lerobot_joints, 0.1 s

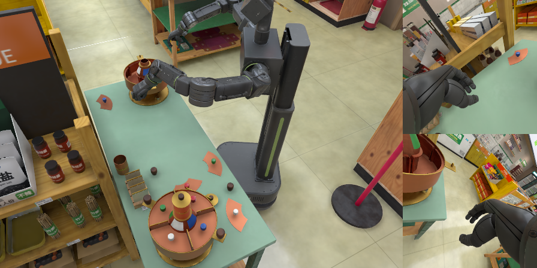R joints 113 77 -118 115 60 -60 59, 511 -361 173, 0 -1 -100, 98 -20 0, 34, tips 12 16 104, 20 62 105, 5 63 106, -8 34 56, -18 32 50. L joints 116 43 -118 103 67 -63 95, 597 187 226, 9 -17 -98, -92 -40 -1, 13, tips 13 -27 105, 20 -52 106, 5 -52 106, -8 -34 55, -18 -33 50. Torso joints 663. Base. Camera 246 1269 1170, 4 -68 -74, -100 -7 1
{"right_j1.pos": 112.6, "right_j2.pos": 76.9, "right_j3.pos": -117.9, "right_j4.pos": 115.4, "right_j5.pos": 60.4, "right_j6.pos": -60.5, "right_j7.pos": 59.2, "right_grip.pos": 42, "right_thumb_x.pos": 12.0, "right_thumb_y.pos": 16.1, "right_thumb_z.pos": 104.2, "right_index_x.pos": 20.1, "right_index_y.pos": 62.0, "right_index_z.pos": 105.4, "right_middle_x.pos": 5.1, "right_middle_y.pos": 62.5, "right_middle_z.pos": 105.5, "right_ring_x.pos": -8.2, "right_ring_y.pos": 34.1, "right_ring_z.pos": 55.7, "right_little_x.pos": -17.6, "right_little_y.pos": 32.3, "right_little_z.pos": 49.8, "left_j1.pos": 115.7, "left_j2.pos": 43.4, "left_j3.pos": -118.1, "left_j4.pos": 103.1, "left_j5.pos": 67.1, "left_j6.pos": -62.7, "left_j7.pos": 94.7, "left_grip.pos": 16, "left_thumb_x.pos": 12.9, "left_thumb_y.pos": -26.8, "left_thumb_z.pos": 104.7, "left_index_x.pos": 19.8, "left_index_y.pos": -52.0, "left_index_z.pos": 105.6, "left_middle_x.pos": 4.8, "left_middle_y.pos": -52.2, "left_middle_z.pos": 105.6, "left_ring_x.pos": -8.2, "left_ring_y.pos": -33.9, "left_ring_z.pos": 55.4, "left_little_x.pos": -18.0, "left_little_y.pos": -32.8, "left_little_z.pos": 50.1, "t1.pos": 663.3, "forward.pos": 0.0, "left.pos": 0.0, "turn_left.pos": 0.0}

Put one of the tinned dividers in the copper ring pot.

{"right_j1.pos": 112.6, "right_j2.pos": 76.8, "right_j3.pos": -117.9, "right_j4.pos": 115.4, "right_j5.pos": 60.3, "right_j6.pos": -60.5, "right_j7.pos": 59.3, "right_grip.pos": 42, "right_thumb_x.pos": 11.9, "right_thumb_y.pos": 16.2, "right_thumb_z.pos": 104.2, "right_index_x.pos": 20.0, "right_index_y.pos": 61.9, "right_index_z.pos": 105.6, "right_middle_x.pos": 5.1, "right_middle_y.pos": 62.5, "right_middle_z.pos": 105.5, "right_ring_x.pos": -8.2, "right_ring_y.pos": 34.2, "right_ring_z.pos": 55.8, "right_little_x.pos": -17.6, "right_little_y.pos": 32.9, "right_little_z.pos": 49.3, "left_j1.pos": 115.8, "left_j2.pos": 49.2, "left_j3.pos": -119.7, "left_j4.pos": 105.7, "left_j5.pos": 63.2, "left_j6.pos": -68.4, "left_j7.pos": 103.7, "left_grip.pos": 16, "left_thumb_x.pos": 12.9, "left_thumb_y.pos": -27.0, "left_thumb_z.pos": 105.0, "left_index_x.pos": 19.8, "left_index_y.pos": -52.2, "left_index_z.pos": 105.7, "left_middle_x.pos": 4.8, "left_middle_y.pos": -52.4, "left_middle_z.pos": 105.7, "left_ring_x.pos": -8.3, "left_ring_y.pos": -34.0, "left_ring_z.pos": 56.1, "left_little_x.pos": -17.8, "left_little_y.pos": -32.6, "left_little_z.pos": 50.8, "t1.pos": 663.3, "forward.pos": 0.0, "left.pos": 0.0, "turn_left.pos": 0.0}
